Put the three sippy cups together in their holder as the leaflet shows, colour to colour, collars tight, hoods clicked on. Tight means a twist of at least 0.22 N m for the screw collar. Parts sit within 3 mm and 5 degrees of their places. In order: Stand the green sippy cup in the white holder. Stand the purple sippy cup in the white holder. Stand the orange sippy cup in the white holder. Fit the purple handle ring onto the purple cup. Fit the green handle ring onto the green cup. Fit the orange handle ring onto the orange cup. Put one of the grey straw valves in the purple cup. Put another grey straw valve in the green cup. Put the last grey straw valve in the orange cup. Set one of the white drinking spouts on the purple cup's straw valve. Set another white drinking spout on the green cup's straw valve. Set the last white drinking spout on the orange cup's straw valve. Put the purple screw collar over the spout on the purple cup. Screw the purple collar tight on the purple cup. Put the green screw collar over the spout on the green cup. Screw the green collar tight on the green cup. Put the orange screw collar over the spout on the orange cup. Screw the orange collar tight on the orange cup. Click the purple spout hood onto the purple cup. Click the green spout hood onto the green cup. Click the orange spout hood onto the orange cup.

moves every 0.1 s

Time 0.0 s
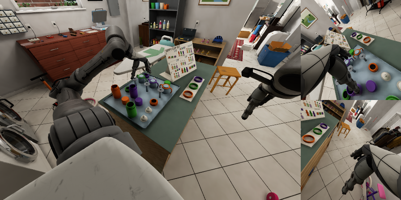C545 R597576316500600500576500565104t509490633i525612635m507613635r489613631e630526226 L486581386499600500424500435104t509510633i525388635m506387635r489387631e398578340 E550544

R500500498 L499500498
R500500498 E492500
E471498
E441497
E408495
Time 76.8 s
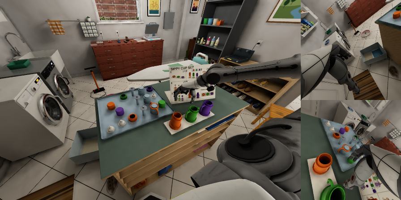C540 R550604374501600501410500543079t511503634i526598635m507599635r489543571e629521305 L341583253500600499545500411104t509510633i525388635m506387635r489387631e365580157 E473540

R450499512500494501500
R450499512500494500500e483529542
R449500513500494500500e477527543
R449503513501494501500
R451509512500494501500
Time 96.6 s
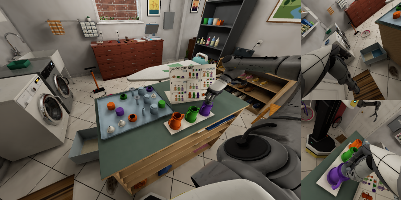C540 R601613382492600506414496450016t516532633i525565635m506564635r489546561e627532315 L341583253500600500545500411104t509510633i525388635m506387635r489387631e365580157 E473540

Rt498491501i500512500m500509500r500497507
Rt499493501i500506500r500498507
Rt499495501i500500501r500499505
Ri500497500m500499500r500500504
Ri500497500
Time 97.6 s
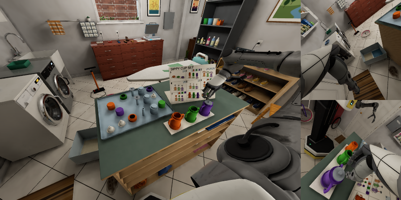C540 R594604383492600505414496450023t515531634i526570635m506570634r489544570e626530315 L341583253500600500545500411104t509510633i525388635m506387635r489387631e365580157 E473540

R443485510499500499500
R438493511
R437498511499500499500
R437498511
R436498511500500500500e479514528
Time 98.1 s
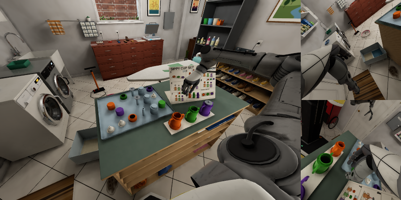C540 R561601389495600503414497450026t515529634i526571635m506571635r489543572e620537325 L341583253500600499545500411104t509510633i525388635m506387635r489387631e365580157 E473540

R436498511500500500500e475513529
R436498510500500499500e471514531
R436499510e467515532
R436498511500501500500e463515532
R436498511500501500500e459513531
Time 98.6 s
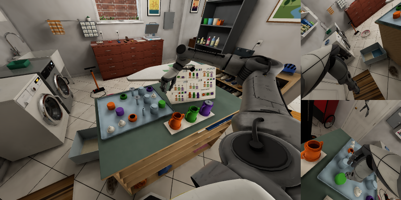C540 R526600395497600501413498450026t515529634i526571635m506571635r489543572e604544342 L341583252500600499545500411104t509510633i525388635m506387635r489387631e366580157 E473540

R437499511500500500500e455511529
R437499511500500500500e451509527
R436499511500500499500
R437500511
R438505511500501500500
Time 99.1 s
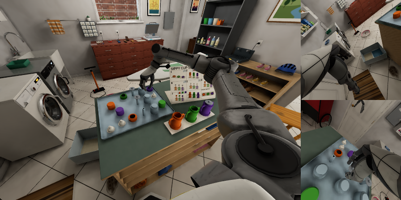C540 R492600402499600500413499450026t515529634i526571635m506571635r489543572e577548356 L341582252500600499545500411104t509510633i525388635m506387635r489387631e366580157 E473540

R442512511500501500500
R455525508e449513509
R470533505501500500500
R487529503
R499520501
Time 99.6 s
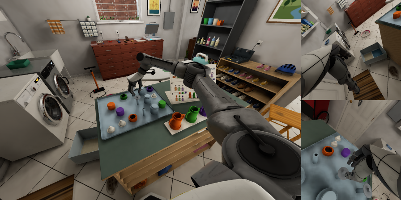C540 R474613405500600499413499451026t515529634i526571635m506571635r489543572e556556360 L341583252500600500545500411104t509510633i525388635m506387635r489387631e367580156 E473540

R503511500
R502506499
R501503499
hold
hold
hold
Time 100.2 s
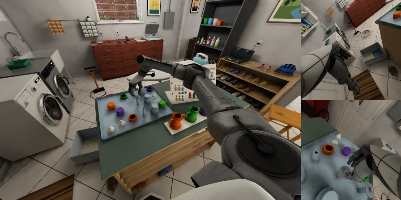C540 R473616405499600500413499451026t515529634i526571635m506571635r489543572e555558360 L341583252500600500545500411104t509510633i525388635m506387635r489387631e366580157 E473540

hold
hold
R503499500
hold
hold
R502500499t500501500
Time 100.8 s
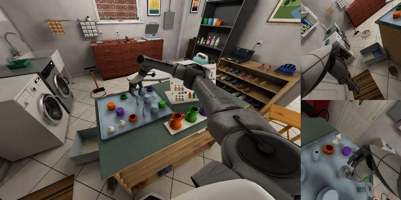C540 R474616405499600500413499451026t515529634i526571635m506571635r489543572e556558360 L341583252500600500545500411104t509510633i525388635m506387635r489387631e366580157 E473540

R502505500t501504500i500497500m500497500
R502510500501500499500i500499500m500499500r500500499
R502513500t501509498i499496499m500496499r500500497
R502512499t500501500i500498500m500498500r500500499
R502508499t500503500i500496500m500496500r500500501
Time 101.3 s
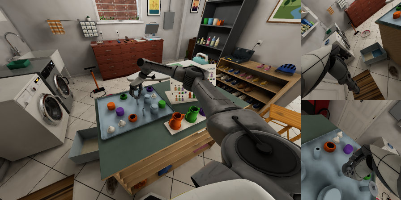C540 R474621406501600500413501451015t516536633i525568635m506568635r489543570e555561360 L341583252500600500545500411104t509510633i525388635m506387635r489387631e366580157 E473540

R501503499m500496501
Rt500502501i500497501m500496501
Rt500503500i500496500m500495500
R502504500t500499500i500495500m500495500
Ri500494500m500494500
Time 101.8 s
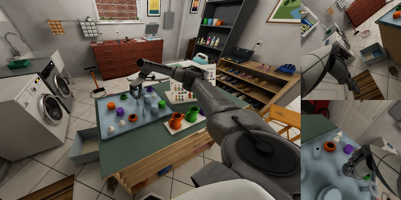C540 R474621406500600500413501451010t516537634i526564636m506562636r489543572e555561360 L341583253500600500545500411104t509510633i525388635m506387635r489387631e366580157 E473540

Ri500495500m501500500
Ri500495500
Rt500502500i500499500m500499500
Rt501509498i499497499m499494498r500500498
R502502500t502517495i498495497m499491496r500500497
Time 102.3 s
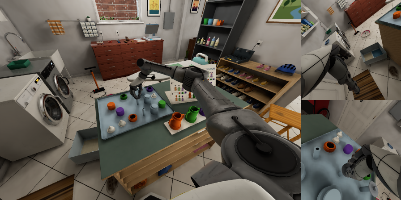C540 R474621406500600500413500451008t516535634i526558636m507559635r489543571e555561360 L341583253500600500545500411104t509510633i525388635m506387635r489387631e366580157 E473540

R502489500t502520493i498492496m499491495r500500497
R501473500t502518493m500492496r500500497e501484500
R501456499t501517494i498491496m500491496r500500497e501474501
R502446498t501517495i498490497r500500497
R505444497t501517494r500500497
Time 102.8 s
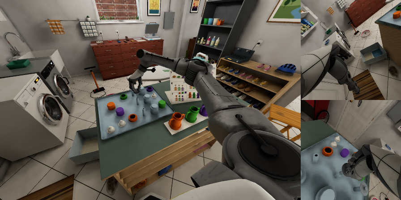C540 R474604406500600501413501451004t516538634i526558635m507558635r489544566e556551360 L341583252500600500545500411104t509510633i525388635m506387635r489387631e366580157 E473540

R510447496t501517494r500501497
R524458491t501517494r500501497
R539471485t501517494r500501497e538484493
R549483481t501517494e548489489
R553492479t501517494r500501498e550492485
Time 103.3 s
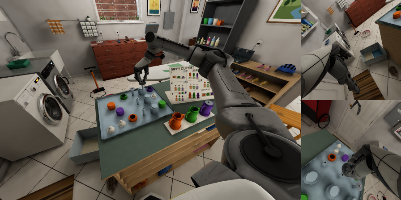C540 R489585400500600501413501451004t516538634i526558636m507558635r489545562e573542356 L341583252500600500545500411104t509510633i525388635m506387635r489387631e366580157 E473540

R554499479t501517494
R553501479t501517494r500502499
R553502479t501517494
R553502479t501517494
R553502479t501517494
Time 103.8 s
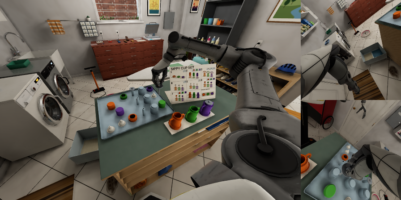C540 R517584389500600501413501451004t516538634i526558636m507558635r489547560e600538344 L341583252500600500545500411104t509510633i525388635m506387635r489387631e366580157 E473540

R553502479t501517494e537488470
R554502479t501517494
R553501478t500517494
R553501478t500517494
R553502479t500517494
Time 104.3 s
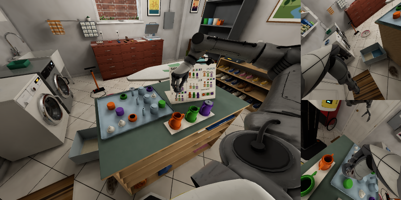C540 R542585379500600501413501451004t516538634i526558636m507558635r489547560e619531325 L341583252500600500545500411104t509510633i525388635m506387635r489387631e366580157 E473540

R553503479t500517494
R552506480t500517494
R547517482t500517494
R538529485499500500500t500517494
R522540491t500517494
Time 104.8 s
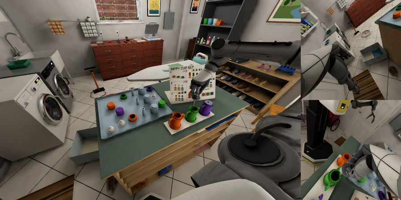C540 R570593368500600501413500451004t516538634i526558636m507558635r489547560e628523309 L341583253500600500545500411104t509510633i525388635m506387635r489387631e365580158 E473540

R507543497t500517494
R501535499t500517494
R500522499t500517494
R501511498t500517494i497491496
R501505498t500517494
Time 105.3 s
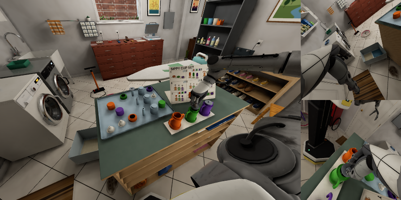C540 R572609367500600500413500451004t516538634i526558636m507558635r489547560e627526311 L341583253500600499545500411104t509510633i525388635m506387635r489387631e365580157 E473540

Rt500517494
Rt500517494
Rt500517494
Rt500517494
Rt500517494
Rt500517494
R500499498t500517494
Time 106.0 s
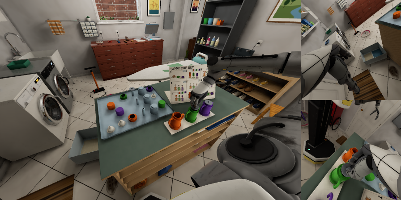C540 R572609367500600500413500451004t516538634i525558635m507558635r489547560e627527312 L341583253500600500545500411104t509510633i525388635m506387635r489387631e365580157 E473540

R499499498t500517494
Rt499517494
Rt499517494
Rt499517494
Rt499517494
R501500499502500503500t499517494
R502500499505500508500t499517494
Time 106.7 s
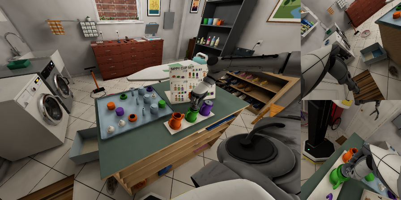C540 R571609367498600501413499451004t516538634i525558635m507558635r489547560e628526311 L341583253500600499545500411104t509510633i525388635m506387635r489387631e365580157 E473540

R502500498506500509500t499517494
R502500498t499517494
R501502499501500502500t499517494
R500503500t499517494
R500505500t499517494
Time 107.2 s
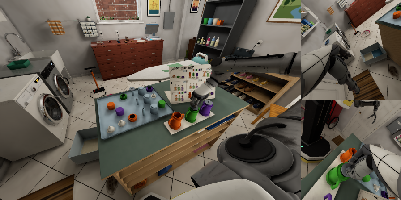C540 R571610367490599507413494451004t516538634i525558635m507558635r489547560e628525309 L341583253500600500545500411104t509510633i525388635m506387635r489387631e365580157 E473540

R501505499t499517494
R501505498t498516494
Rt498516494
R500499499t498517494
Rt498517495
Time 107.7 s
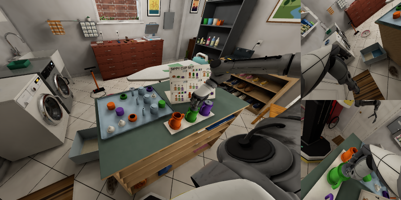C540 R572612367490599506413494451005t516537634i525558635m507558635r489547560e628525310 L341583253500600500545500411104t509510633i525388635m506387635r489387631e365580157 E473540

Rt498517495
Rt498517495
Rt498517494
Rt498517494
Rt498515495i499492497m499492496
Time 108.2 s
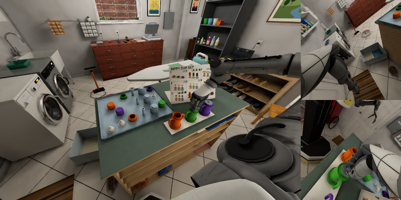C540 R572612367490599506413494451005t516537634i525558635m507558635r489547560e628525309 L341583253500600500545500411104t509510633i525388635m506387635r489387631e365580157 E473540

Rt499507498i499496499m500496499
R500500499500499500500t500499500i499500500m500501500
Ri499501500
Rt500499500m500501499
Rt500499500i500501500
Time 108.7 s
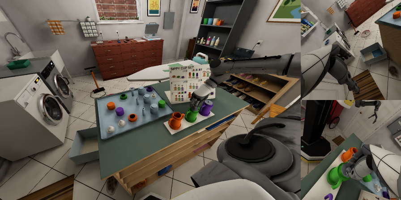C540 R571612367490599506414494450008t516536634i525560636m507560636r489547560e628526310 L341583253500600500545500411104t509510633i525388635m506387635r489387631e365580157 E473540

Rt500498500i500502500m500502500
Rt499494500i500507500m500506500r500499502
Rt499492499i500510499m500511499r500498505
Rt499492500i500508500m500508500r500499506
Rt499496500i501502500m500502500r500499506
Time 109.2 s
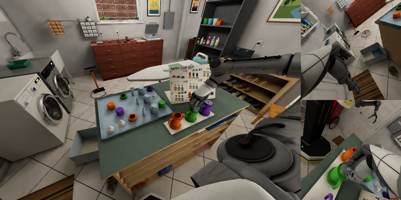C540 R571612367490599506414494450026t515528634i525569635m507570635r489545565e628526310 L341583253500600500545500411104t509510633i525388635m506387635r489387631e365580157 E473540

R500492500i501502500m500502500r500499505
R498480501t500499500i500502500r500498504
R486474508500503500500t500501500r500499503
R468476518499508499500t500502500
R453483527498511499500r500500501
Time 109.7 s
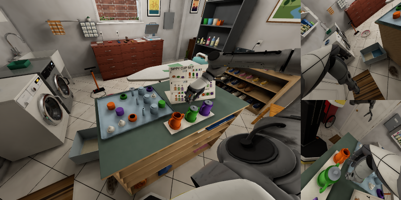C540 R562602373491599506410495457027t515528634i525571635m507571635r489544571e627526312 L341583253500600500545500411104t509510633i525388635m506387635r489387631e365580158 E473540

R447492532498513500500t500502500
R445497533498514500500
R444498533499514500500
R444498533500514500500e473519536
R444498532500514499500e468515536
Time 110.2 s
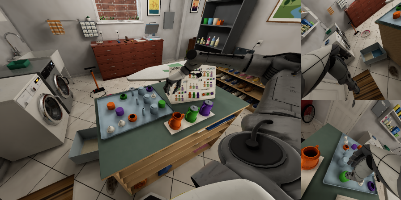C540 R532601391494600503402495481026t515530634i525571635m507571635r489543571e616537330 L341582253500600499545500411104t509510633i525388635m506387635r489387631e365580157 E473540

R444498532500514499500e465515535
R444498533500514500500e461513534
R444498534500514500500
R445498533500514499500
R444498533500514499500
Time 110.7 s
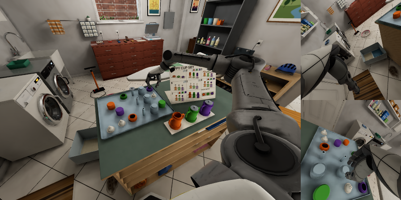C540 R502600409497600501400497507026t515530634i525571635m507571635r489543571e595544348 L341582252500600499545500411104t509510633i525388635m506387635r489387631e366580157 E473540

R444498533501514499500e447506525
R445499533501514499500e443503522
R445498533501514499500e439502518
R445502533501514499500e433504515
R445507533501514499500
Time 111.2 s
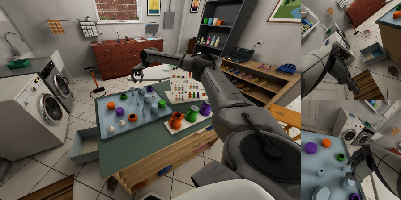C540 R472600427499600499405500532026t515530634i525571635m507571635r489543571e563546359 L341582252500600499545500411104t509510633i525388635m506387635r489387631e366580157 E473540

R454518528501512499500
R466530520502509499500
R482531512502505500500
R495524505502502500500
R501515501502501500500
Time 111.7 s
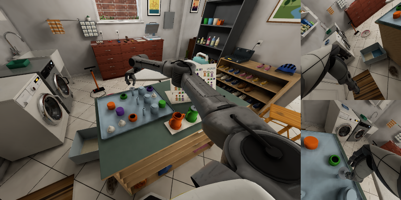C540 R459613435500600499409501542026t515530634i525571635m507571635r489543571e539554360 L342582252500600500545500411104t509510633i525388635m506387635r489387631e366580157 E473540

R502509499
hold
hold
R502500499
hold
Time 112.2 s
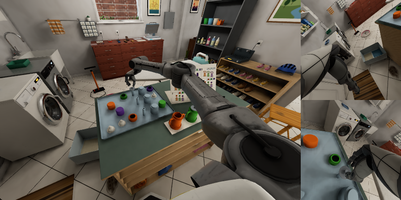C540 R459615435500600500409500542026t515530634i525571635m507571635r489543571e540555360 L341582252500600500545500411104t509510633i525388635m506387635r489387631e366580157 E473540

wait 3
R502499499
hold
hold
R502500498
R503505498t500503500i500496500m500497500
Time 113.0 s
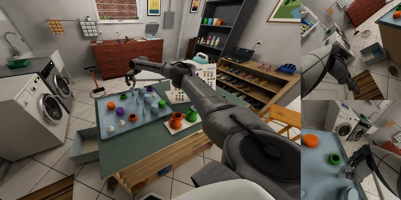C540 R459615435500600500409500542026t515530634i525571635m507571635r489543571e540555360 L341582252500600500545500411104t509510633i525388635m506387635r489387631e366580157 E473540

R503510499500501500500i500499500m500499500
R502513499t501508498i500496499m499497499r500500498
R501512499t500501500i500498500m500499500r500500501
R501508499t500502500i500496500m500496500r500500501
Rt500500501m500497501r500500501
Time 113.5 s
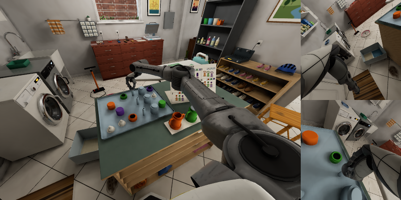C540 R460620436500600500410500543016t516535634i525566635m507567635r489543572e539559360 L341582252500600500545500411104t509510633i525388635m506387635r489387631e366580157 E473540

R502503498t500502501i500496501m500496501
Ri500496500m500496500
Rt500499500i500495500m500495500
R502504499i500493500m500495500
Rm500495500
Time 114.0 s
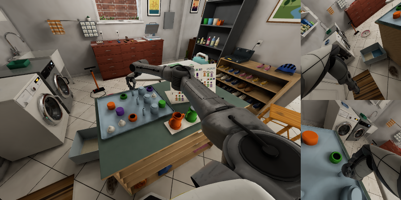C540 R459620436500600500410500543010t516534634i525560636m507561636r489543571e539559360 L341582252500600500545500411104t509510633i525388635m506387635r489387631e366580157 E473540

Ri500494500m500495500
Rt500501500i500497499m500499500
Rt501509498i499496498m500497498r500500499
R503502499t502517495i499494497m499495497r500500497
R503490499t502520494i498492497m499493496e498493500
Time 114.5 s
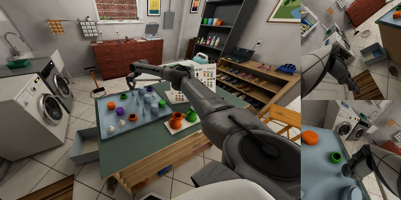C540 R460620436500600500410500543006t516535634i526557636m507557635r489544570e539559360 L341582252500600500545500411104t509510633i525388635m506387635r489387631e366580157 E473540

R502474499t502518494i498491496r500500497e500483500
R501456499t501517495i497488496m500493497r500500497e501475501
R503445497t501516495r500500497
R506440494500499500500t501516495r500500497
R510441490500498500500t501517494r500501497
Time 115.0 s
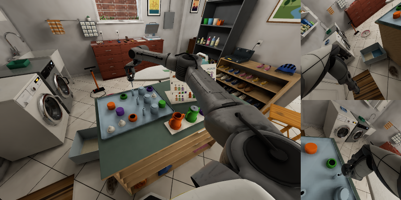C540 R461594434500600501409500542004t516537634i527557636m507556635r489544565e543546360 L341583252500600500545500411104t509510633i525388635m506387635r489387631e366580157 E473540

R523454478499494500500t501517494r500501497e533475497
R536469466499489500500t501517494r500501497e550481496
R544483458499487500500t501517494e558489493
R546493455499486500500t501517494r500501498e558494489
R546497454498486500500t501517494m499494497
